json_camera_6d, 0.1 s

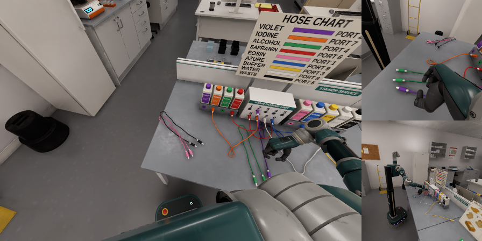R 445 191 634, -10 87 49, -97 -19 15, 12, tips 18 27 106, 17 66 108, 7 43 74, -10 40 66, -21 39 59. Base. Head -15 56. Camera 1514, 0 -56 -83
{"arm": {"position": [0.445, 0.191, 0.634], "rotation": [-0.229, 0.461, -0.857, -0.969, -0.195, 0.154], "gripper": 0.012, "thumb": [0.018, 0.027, 0.106], "index": [0.017, 0.066, 0.108], "middle": [0.007, 0.043, 0.074], "ring": [-0.010, 0.040, 0.066], "little": [-0.021, 0.039, 0.059]}, "base": [0.000, 0.000, 0.000], "head": [-0.262, 0.978]}

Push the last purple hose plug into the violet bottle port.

{"arm": {"position": [0.447, 0.207, 0.641], "rotation": [-0.091, 0.481, -0.872, -0.995, -0.067, 0.067], "gripper": 0.012, "thumb": [0.018, 0.028, 0.106], "index": [0.017, 0.067, 0.107], "middle": [0.006, 0.044, 0.073], "ring": [-0.010, 0.040, 0.066], "little": [-0.021, 0.039, 0.059]}, "base": [0.000, 0.000, 0.000], "head": [-0.262, 0.978]}
